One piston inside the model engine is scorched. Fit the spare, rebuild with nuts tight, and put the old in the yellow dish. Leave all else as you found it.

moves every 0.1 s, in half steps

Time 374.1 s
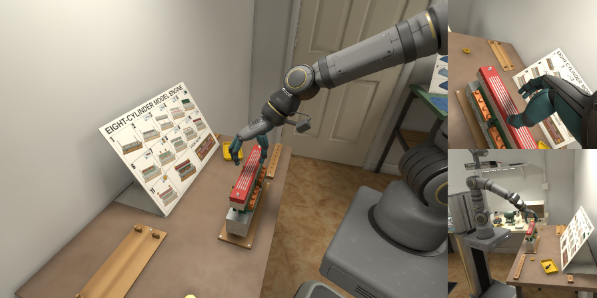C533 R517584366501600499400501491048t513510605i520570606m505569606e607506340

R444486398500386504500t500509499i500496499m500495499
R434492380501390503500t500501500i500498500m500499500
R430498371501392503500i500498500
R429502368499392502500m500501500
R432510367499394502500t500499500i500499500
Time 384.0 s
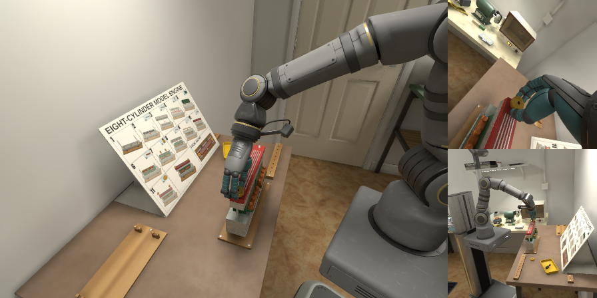C533 R509588344500600501446501416021t513522604i520557605m506555604e589508341

R501498505499642502500
R500498504499618502500
R500498504501600503500
R498498503501590503500
R499498502501586503500t501511498i499493499m500496499
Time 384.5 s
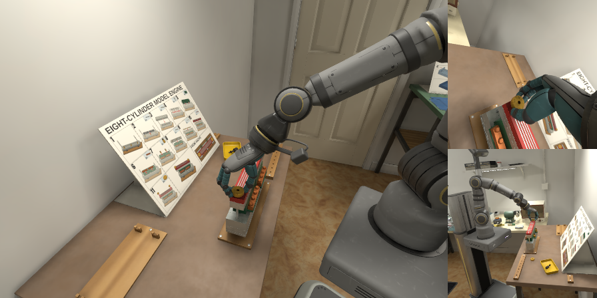C533 R509589344502600501400502493021t513523604i520557605m505556604e603506338

R499498502498584503500t500508498i499494499m500497499
R498498503499584502500
R498500503501588503500t501509498
R498498503502604501500
R499498506502622504500t502511497i499493498m500496499
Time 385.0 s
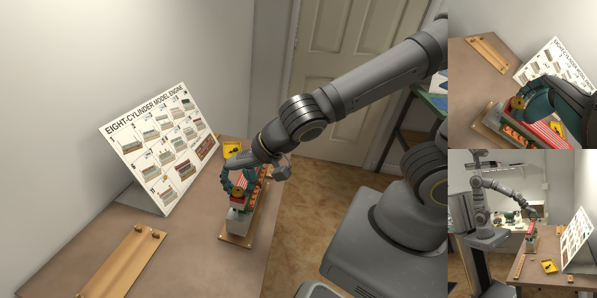C533 R509589344502600499412502547021t512523604i520557605m505556604e603506335

R499498506502640504500t502513497i499492498m500495499
R499498506502654504500t502514496
R500498504503662502500
R500498504503666499500t503515496
R501498503503666499500
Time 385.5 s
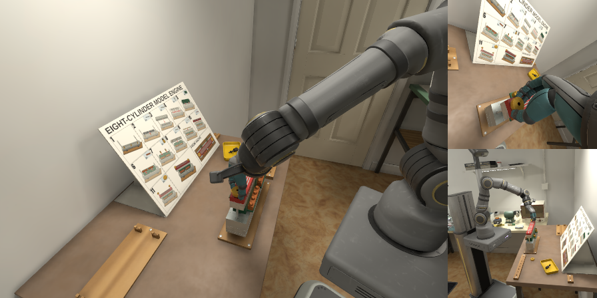C533 R509588344499600499490501600021t511522604i520555605m505555604e584510338

R501500503501666498500
R501500503502666497500
R501500503500664496500t505514497i499496499
R501500503500628496500t502506499i500498500m500498500
R501500503499582497500t500499500i500501500m500501500
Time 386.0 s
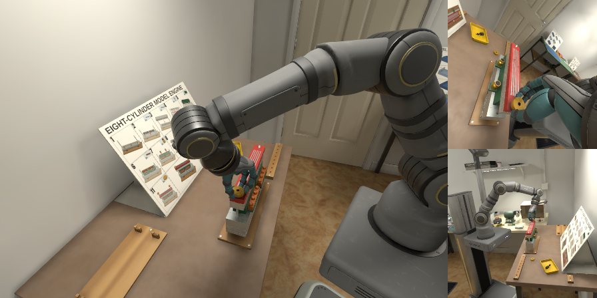C533 R509588344499600500582501557022t510521604i520556605m505556605e564521340

Rt500499500
Rt501498500i500502500m500502500
Rt501498500i500503500m500502500
Rt501496500i500504500m500504500
hold
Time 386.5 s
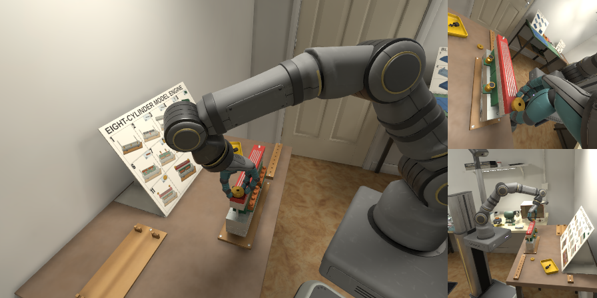C533 R509589344500600500591500542029t510518604i520559605m505559605e562523341

Rt501498500i500503500m500503500
R502498501500496500500t502499500
R502498501500460500500
R502498501500412500500t501500500m501501500
R502500501500370500500
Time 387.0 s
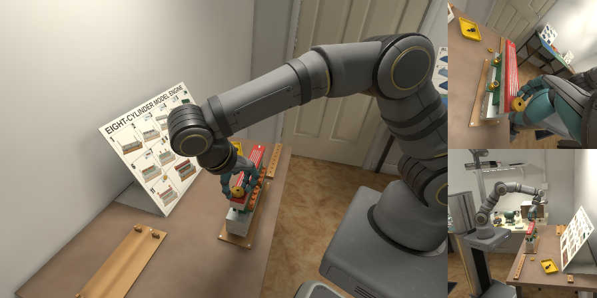C533 R509589344500600500578500562034t512516604i520562605m505562605e563522340

R501498503500348500500
R501498503500338500500
R501496503502336501500
R502496501502334501500
R503498499502336501500
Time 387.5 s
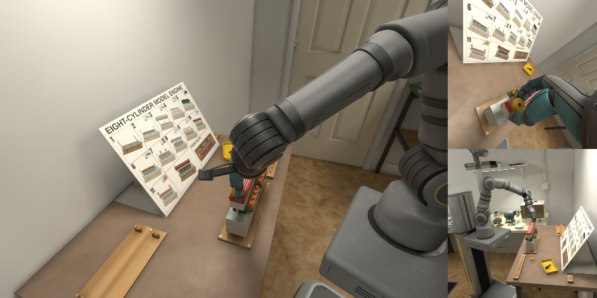C533 R509588344500600499483501599034t512516604i520562605m506563605e583510338

R503498502502340501500
R503500502502346501500
R503498502502360501500
R501496503501382503500
R498494503500400504500
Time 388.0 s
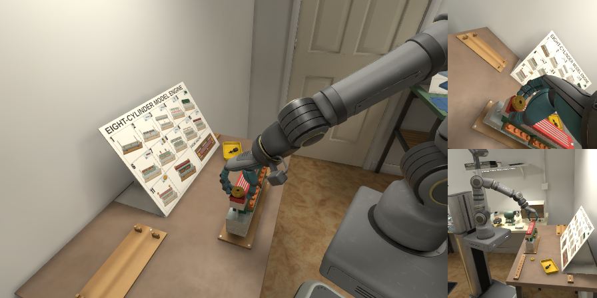C533 R510589344502600500413502549034t512516604i520562605m506563605e603506335

R497494505498412503500
R496496507499416502500
R496498507501418503500
R497498505501418503500
R496496502501416503500
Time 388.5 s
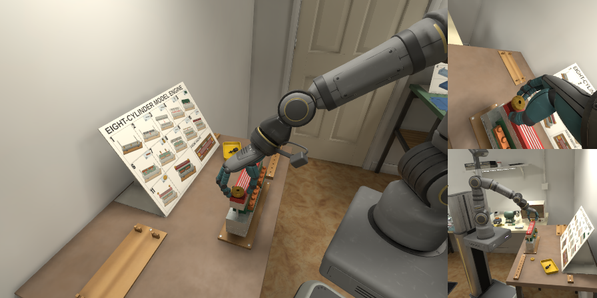C533 R509589344502600500400502490034t512516604i520562605m506563605e604506338

R497496501499402502500
R497496501498378503500
R497496501498356503500
R495496501497342505500
R496496502496336502500e366542514
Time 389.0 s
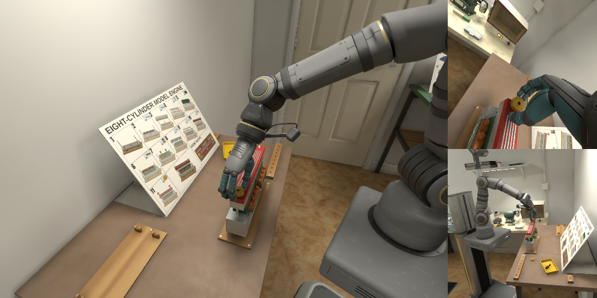C533 R509588344500600501441501419034t512516604i520562605m506563605e590508341

R499498502497334501500
R501500503498334499500
R502502504498334499500
R502502504499334497500t500505500i500496500m500496500
R502500504499334497500
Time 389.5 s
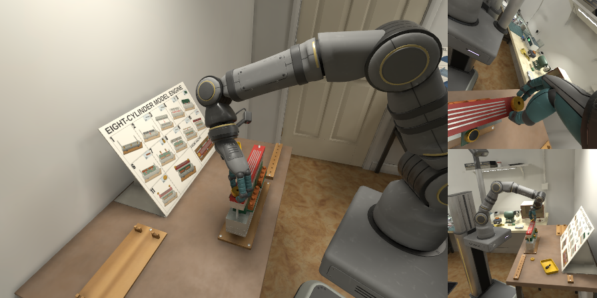C533 R509588344499600500536501407032t512517604i520561605m506562605e568519343

R501500503499360497500t500505500i500496500m500496500e438550482
R501498503499408497500t500504500i500496500m500496500
Rt500504500i500496500m500495500
Rt501500500i499500500m499500500
Rt501506498i499497499m500498499
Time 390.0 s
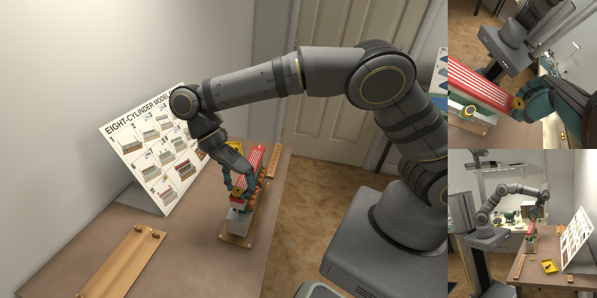C533 R509588344500600500583499445024t513521605i520558605m505558605e560525341

Rt501513497i499494499m500495498
Rt501515495i499492498m500493497
R501500503502526501500t501514496
R501500503502572501500t501515496i499491498m500492498
R501498503500618500500m500492498
R501498503499646502500
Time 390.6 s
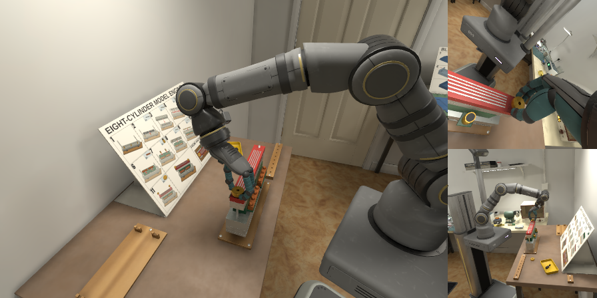C533 R509588344500600501572500431021t512524604i520557605m506557605e562522343

R501498503497660501500
R501498503499664502500
R499498502497666501500
R499498502498666499500
R499498502497666501500
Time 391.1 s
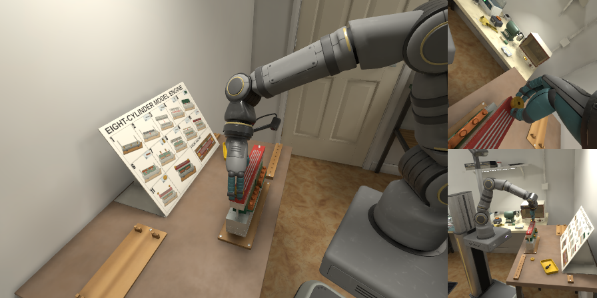C533 R509588344500600501465501406021t513523604i521556605m506556605e581511342

R501500503500666500500
R501500503499652502500
R500500504499630502500
R500498504499606502500
R500498504501592503500
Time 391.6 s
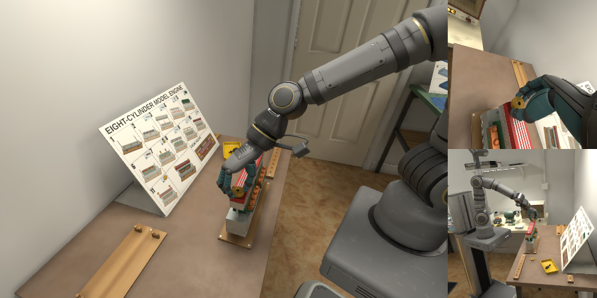C533 R509588344502600500403502475021t512523604i521556605m506557605e601506339

R498498503501584503500
R498498503501582503500
R498498503501582503500
R498500503501584503500
R498500503501594503500
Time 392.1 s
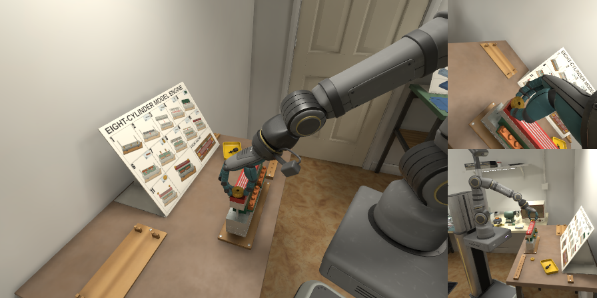C533 R509588344501600500403501524021t513523604i521557606m506557605e605506336

R497498505502614501500
R497498505502634501500
R497498505503652502500
R499498506502660504500
R499498506503666502500
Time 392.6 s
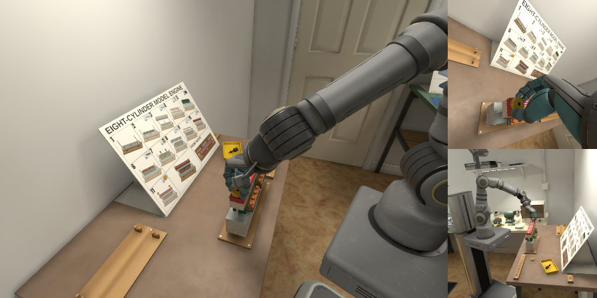C533 R509588344501600499459501591021t512522605i520556605m506556605e591507337

R500498504502666501500
R500500504501668498500
R502500504502666497500
R502500504500666496500
R502498504500648496500t503510498i499497499m500496499
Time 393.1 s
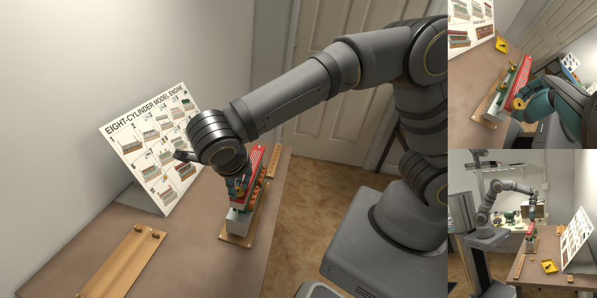C533 R509588344499600500562501578021t510522605i520555605m506556605e568518339

R501498503499604497500t501502500i500499500m500499500
R501500503499560497500t500499500i500501500m500501500
Rt500499500i500502500m500501500
Rt501498500i500502500m500502500
Rt501498500i500503500m500502500
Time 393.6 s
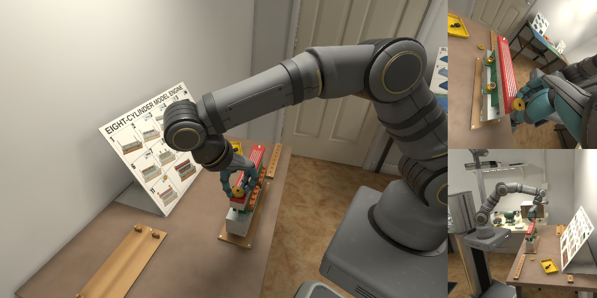C533 R509588344500600500591500542026t510519605i520557605m506558606e562523341

Rt502495500i500506500m500505500
R502498501t502496500i500505500
Rt502498500m500502500
hold
hold
R502498501
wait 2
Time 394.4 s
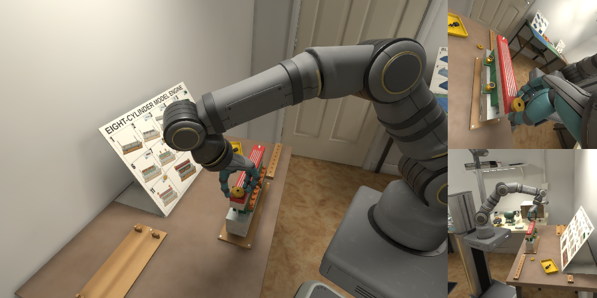C533 R509588344500600500591500542034t512516605i520563605m506563606e562523341

R502498501500452500500
R501500503500402500500
R502498501500360500500
R502498501500342500500
R502498501502336501500
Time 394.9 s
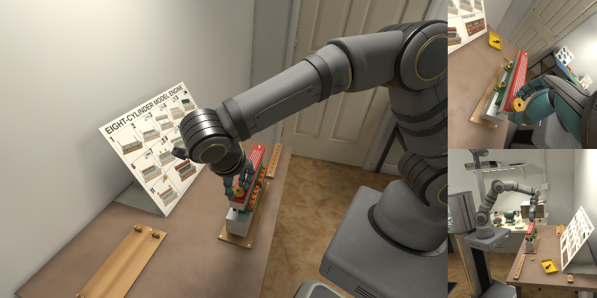C533 R509588344500600499553501585034t513516605i520563605m506563606e570517339

R502498501502334501500
R502498501502334501500
R503498502502336501500
R504498500502342501500
R504498500500348500500
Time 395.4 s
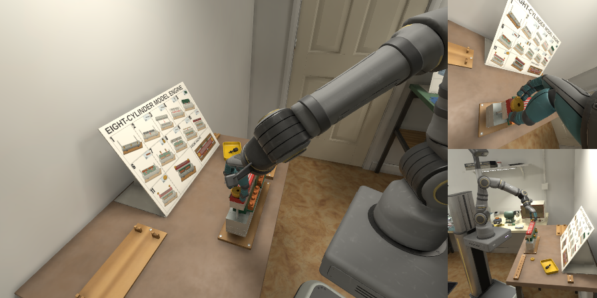C533 R509588344501600499449501586034t513516605i520563605m506563606e594507337

R503498502500366500500
R501496503501386503500
R497496505500402504500
R497496505500412504500
R496496507500416504500
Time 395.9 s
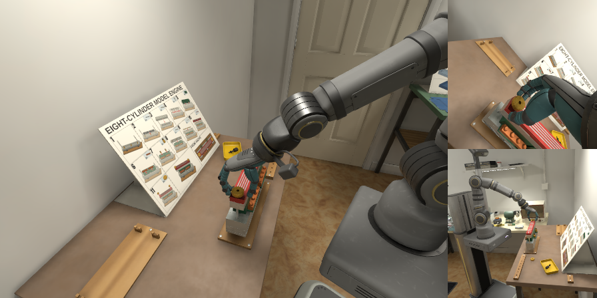C533 R510589344502600500403502525034t513516605i520563605m506563606e605506336

R497496505501418503500
R497498505499416502500
R496498502499412502500
R496496502498394503500
R496496500498370503500
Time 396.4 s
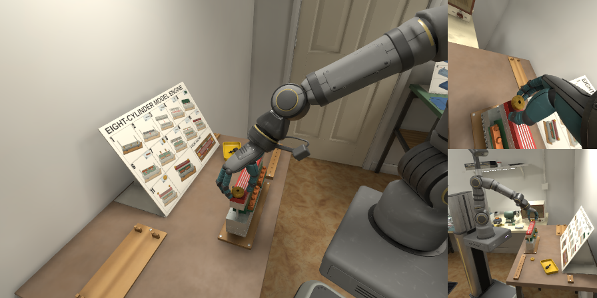C533 R510589344502600501405502469034t513516605i520563605m506563606e601506339

R496496500498350503500
R496496500498340503500
R499498502496336502500e367546512
R501500503497334501500
R502500504498332499500
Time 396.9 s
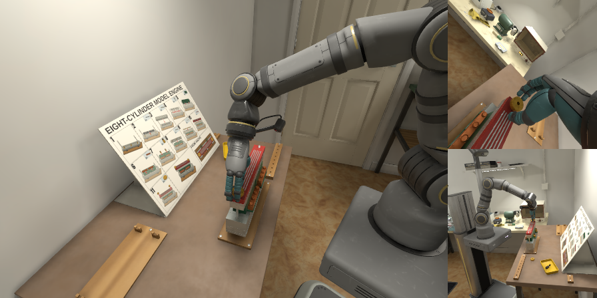C533 R509588344499600501477501403034t513516605i520563605m506563606e579512342

R502500504498332499500t500503500i500498500m500497500
R502500504499334497500t500507500i500495500m500494500
R502500504499338497500i500495500m500494500e422562487
R501500503499374497500t500506500i500495500m500494500
R502500501499422497500t500502500i500499500m500498499
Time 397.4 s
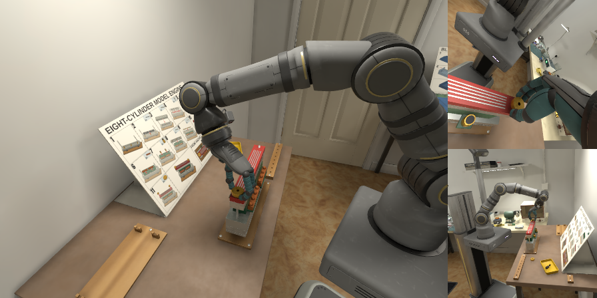C533 R509588344499600500574500433024t513521605i520558606m506558606e562523342

R501500503t500508498i499497499m500496498
Rt501514496i499494498m499493497
Rt501516495i499493498m499491497
Rt501511497i499495499m500493498
R502498501500504500500t500510497i499496499m501494498
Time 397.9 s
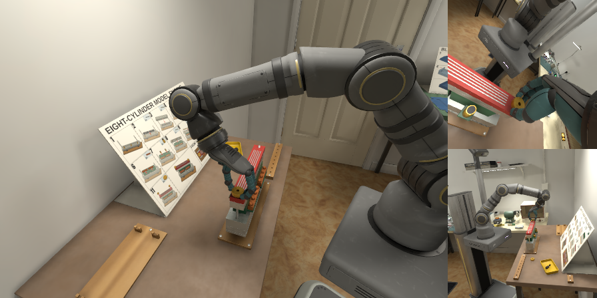C533 R509588344500600500584500445021t513523604i520557605m505557605e560525341

R502498501500540500500
R501498503502586501500
R501498503500628500500
R501498503500652500500
R501498503499662502500t501511497
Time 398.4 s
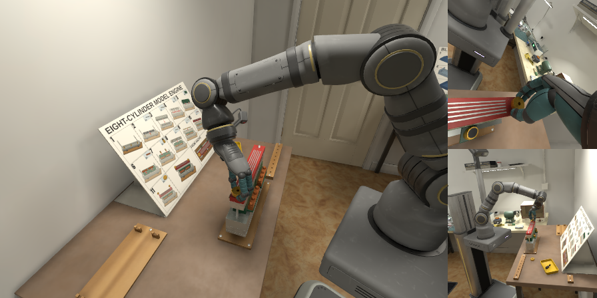C533 R509588344500600501534501406022t512523604i520557605m506557605e566520343

R501498503499666502500t501513497i499495499m499493498
R501498503497666501500t501514496i499494499m499492497
R501498503497666501500t501515496
R501498503498666499500i499493498
R501498503500664500500
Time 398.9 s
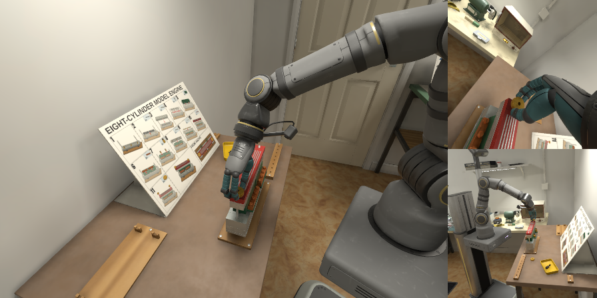C533 R509588344501600501440501420021t512523604i520556605m505557605e588508341

R500498504499646502500
R500498504499622502500
R500498504500600504500
R500498504501588503500
R498498503501584503500
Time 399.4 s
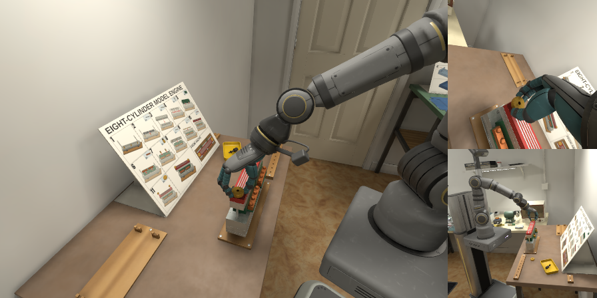C533 R509588344501600500400501496021t512524604i520557605m505557605e604506339

R498498503501582503500
R498498503502582501500
R497498505502584501500
R499498506502600501500
R499498506502620501500
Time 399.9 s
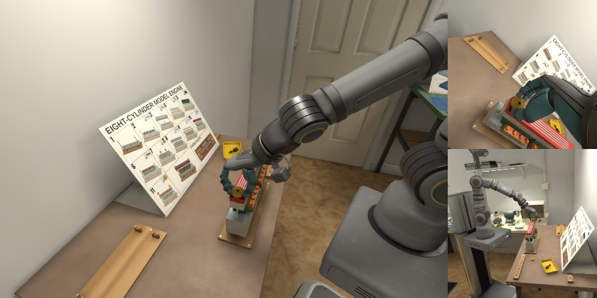C533 R509589344502600499410502544021t512524604i520557605m505557605e604506336

R499498506501640503500
R499498506502654504500
R499496506503662502500
R499498506504666500500e364542506
R501498505503666499500
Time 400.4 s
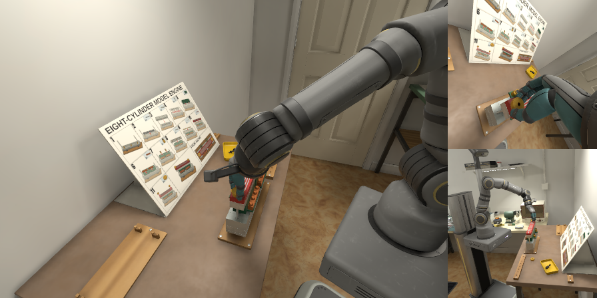C533 R509588344500600499497501600021t512522605i520555605m505556605e585509338

R502498504503666499500
R502498504501666498500
R502498504501666498500t502516495i499496499m500494498
R502498504499636497500t501508498i500498499m500497499
R501498503499590497500t501500500i500501500m499500500
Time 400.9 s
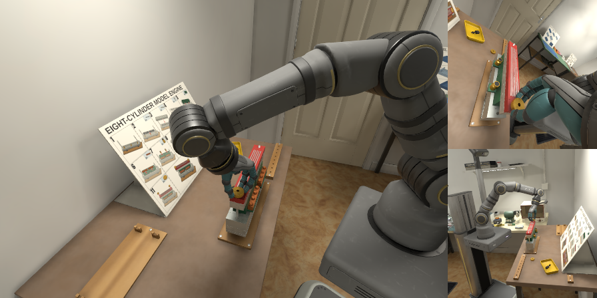C533 R509588344499600500585500553022t511521605i520555605m505556605e564521339

R502498501t501499500m500501500
Rt501499500i500502500m500502500
Rt501499500i500503500m500502500
Rt501497500i500504500m500503500
Rt501495500i500504501m500504500
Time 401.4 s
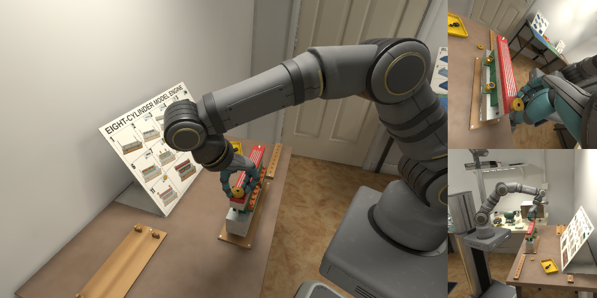C533 R509588344500600500591500542029t512518605i520559605m505559605e562523339

Rt501497500
R501500503500500500500i500502500
R501500503500470500500i500501500m500501500
R501500503500422500500
R502500501500378500500t500501500
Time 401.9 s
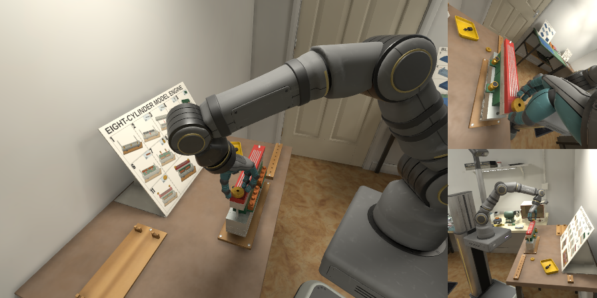C533 R509589344500600500580500560034t512515605i520562605m505562605e563522339

R502498501500350500500
R502498501500340500500
R502496501502336501500
R502496501502334501500
R502498501502334501500
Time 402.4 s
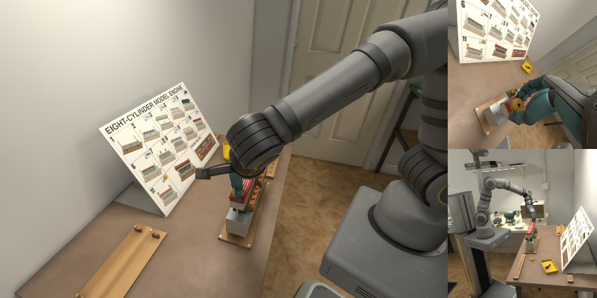C533 R509588344500600499488501599033t512516605i520562605m505562605e582510337

R502498501502338501500
R503500502502344501500
R503498502500358500500
R503498502499378502500
R501496503501398503500
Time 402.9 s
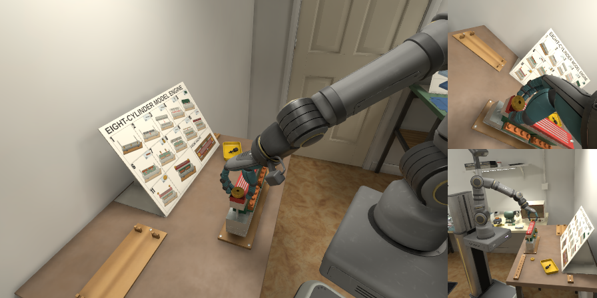C533 R510589344502600500411502546033t512516605i520562605m505562605e602506336

R497494505500410504500
R497494505500416504500
R496496507499416502500
R497498505499416502500
R496498502499416502500
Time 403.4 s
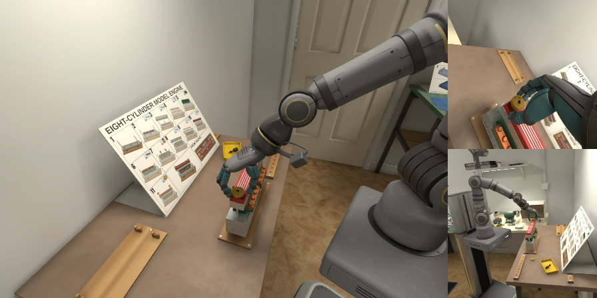C533 R510589344502600500400502492033t512516605i520562605m505562605e604506338

R496498502498408503500
R497496501498384503500
R496496500498360503500
R496496500497344505500
R497496501498336503500
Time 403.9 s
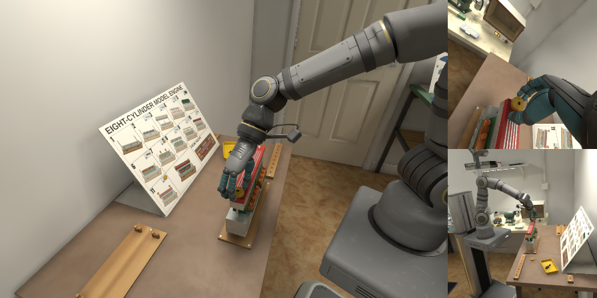C533 R509588344501600501438502422033t512516605i520562605m505562605e591508340

R499498502496334502500
R501500503497334501500
R502502504498334499500e384568508
R502502504499334497500t500505500i500495500m500495500
R502500504499334497500t500506500
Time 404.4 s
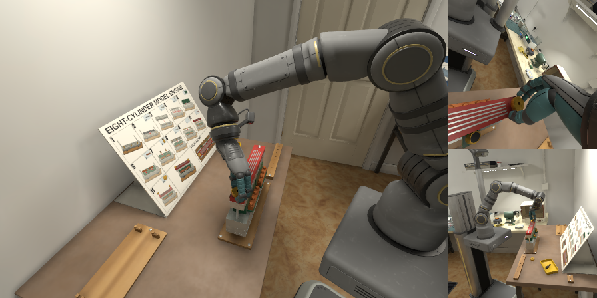C533 R509588344499600501532501405031t512517605i520561605m505561605e568518343

R502500501499352497500t500506500i500495500m500495500
R501498503499398497500t500505500i500495500m500495500
Rt500505499i500497499m500497499
R501498503t501511497i499495499m500496498
Rt501516495i499493498m500493497
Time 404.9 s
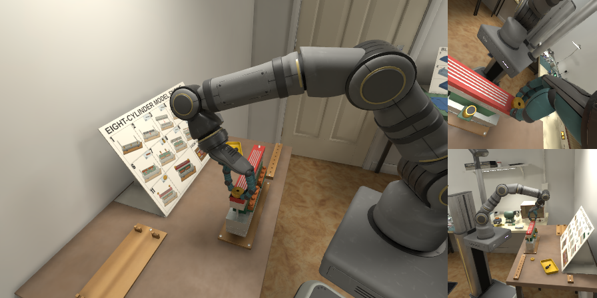C533 R509588344500600500583500445022t513523605i520557605m505557605e560525341

Rm500493497
Rt501516495i499491498m500491497
R502498501500518500500
R502498501500562500500
R502498504500608500500e541464510
R502498504500642500500
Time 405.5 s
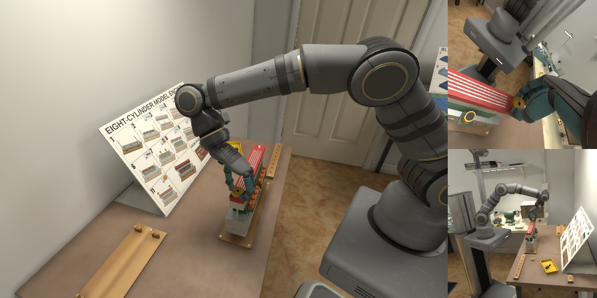C533 R509589344500600500574500433021t513523604i520556606m505556605e562523342

R501498503500658500500
R501498503499664502500
R501498503499666502500
R501498503499666502500
R501498503497666501500
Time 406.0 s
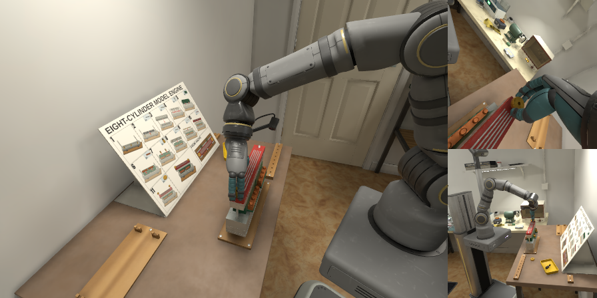C533 R509589344500600501480501402021t513523604i520556606m505557605e580511342

R501498503498666499500
R501498503497656501500
R500498504499634502500
R500498504501610503500
R500498504501594503500
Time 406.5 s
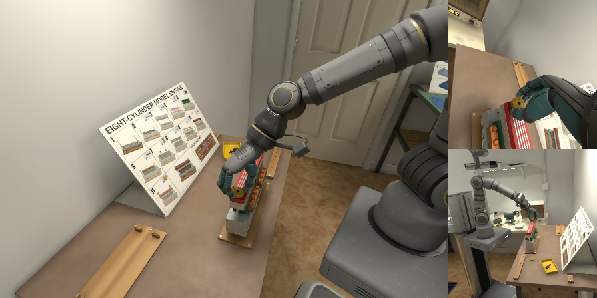C533 R509589344502600500404501472021t513523604i521556606m505557605e601506339

R500498504501586503500
R500498504501582503500
R498498503501582503500
R498498503502582501500
R500498504502590501500
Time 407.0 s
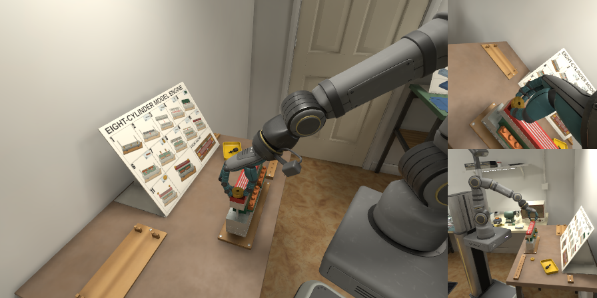C533 R509589344501600499403501522021t513524604i521557606m505557605e605506336

R499498506503608499500
R499498506503630499500
R499498506504648500500
R499498506504658500500
R499498506504664500500
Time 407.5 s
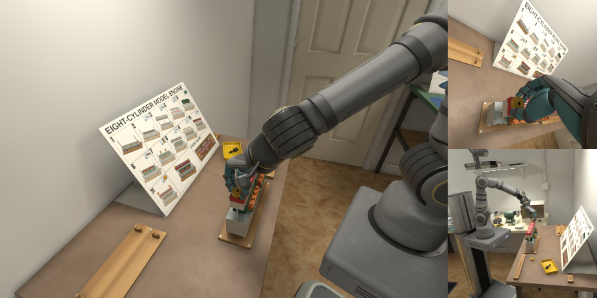C533 R509589344501600498455502589021t513523604i521556606m505556605e593507337

R499498506504666500500
R501498505504666498500
R502498504504666498500
R502498504502666497500
R502498504502656497500t501512497i499495498m500495498
